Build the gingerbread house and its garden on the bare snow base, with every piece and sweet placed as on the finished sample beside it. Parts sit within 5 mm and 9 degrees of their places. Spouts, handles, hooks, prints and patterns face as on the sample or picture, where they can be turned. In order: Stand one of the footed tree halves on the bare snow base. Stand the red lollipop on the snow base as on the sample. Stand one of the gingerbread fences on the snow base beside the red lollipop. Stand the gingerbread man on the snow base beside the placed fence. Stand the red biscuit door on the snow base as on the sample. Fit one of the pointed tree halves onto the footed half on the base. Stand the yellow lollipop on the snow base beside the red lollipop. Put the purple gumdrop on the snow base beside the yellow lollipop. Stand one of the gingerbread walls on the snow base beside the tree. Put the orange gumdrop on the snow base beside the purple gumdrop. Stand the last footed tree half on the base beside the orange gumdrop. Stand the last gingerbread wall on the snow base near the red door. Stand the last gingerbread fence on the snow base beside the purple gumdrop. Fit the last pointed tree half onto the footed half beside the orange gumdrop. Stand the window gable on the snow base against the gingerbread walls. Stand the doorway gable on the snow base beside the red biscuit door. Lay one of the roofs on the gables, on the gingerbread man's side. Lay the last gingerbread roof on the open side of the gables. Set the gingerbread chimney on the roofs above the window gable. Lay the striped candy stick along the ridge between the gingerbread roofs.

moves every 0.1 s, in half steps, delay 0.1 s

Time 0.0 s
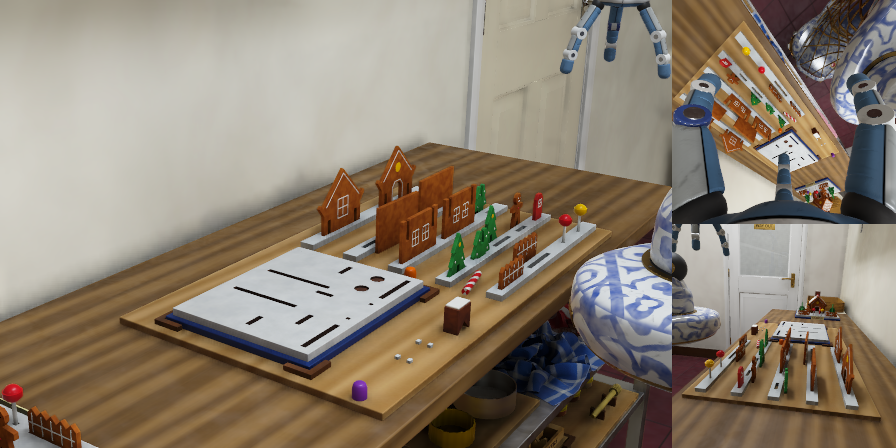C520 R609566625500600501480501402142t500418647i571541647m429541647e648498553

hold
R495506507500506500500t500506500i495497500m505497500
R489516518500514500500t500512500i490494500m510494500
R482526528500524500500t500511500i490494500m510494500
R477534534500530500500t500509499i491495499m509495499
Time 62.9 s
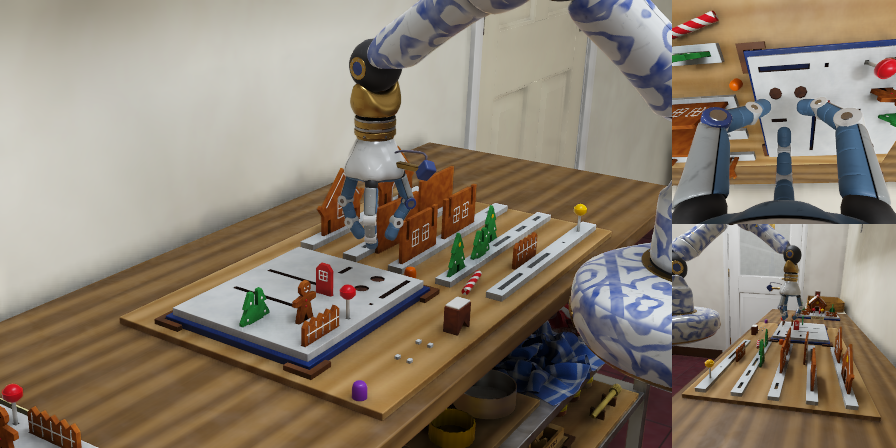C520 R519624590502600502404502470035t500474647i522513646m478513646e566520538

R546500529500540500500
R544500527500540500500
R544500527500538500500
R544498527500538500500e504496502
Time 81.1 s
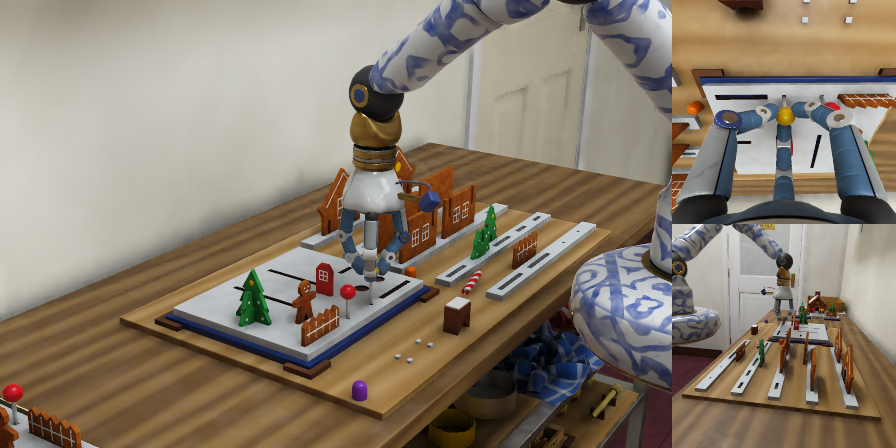C520 R514631570499600499410499457016t500485646i516509646m487507646e568521530

R503516500t501515493i481486488m516492491
R501520501t501516491i478485485m518490489
R500518500t501518490i476484483m521489487
Rt501519489i475483482m522488486
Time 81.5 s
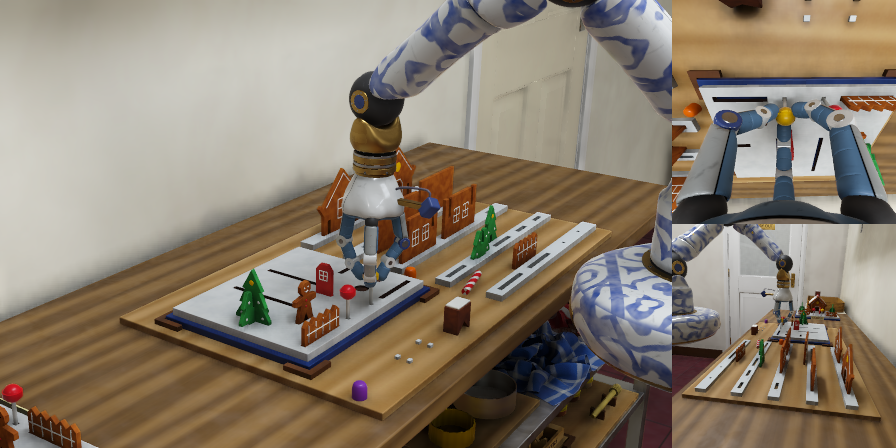C520 R514633570499600499410499457016t500485646i516509645m487507646e567522531

Rt501519489
Rt501519490
hold
Rt501514493i481487488m517491490
R500504500t500505498i493495497m506497497
R500500500t500499500i500500501m499500500
R500482500t500499500i501500500m499501500e507496493
R500464497t500501500i499500500m501500500e516488491
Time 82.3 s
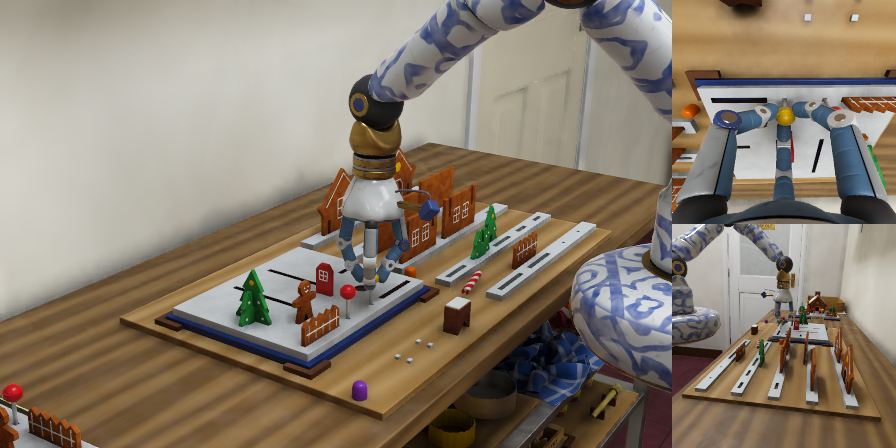C520 R514633570499600499410499457019t500483646i517510647m486508646e567522530

R499458482500502500500t500501500i499500499m501500500
R497466462500506500500t500495500i503502500m496503500
R493478430500510497500t500489500i508505500m490506500
R491488405500512497500t500489500i507504500
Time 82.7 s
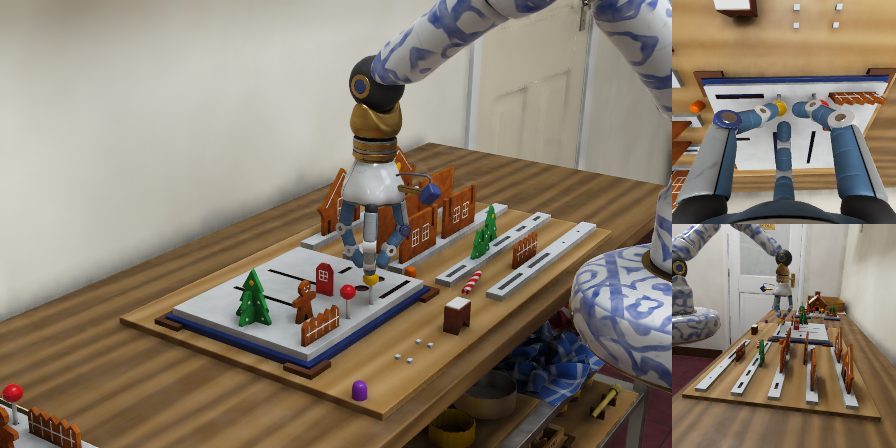C520 R514625564499600499408499460022t500481646i518511646m484509646e572519525

R492506394501514499500m493504501e519510441
R492522394500516500500e512522440
R490534395500514500500e507528442
R490538398500514500500i501500501e505534446
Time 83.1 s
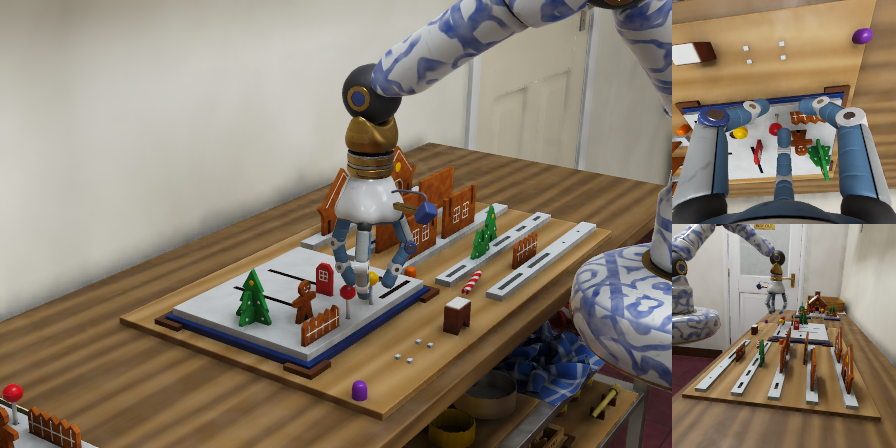C520 R511628542500600500405500470039t500472646i524514646m476514647e575523513

R490542398500514500500
R490542401500514500500
R492536415500512500500
R496530433499508499500
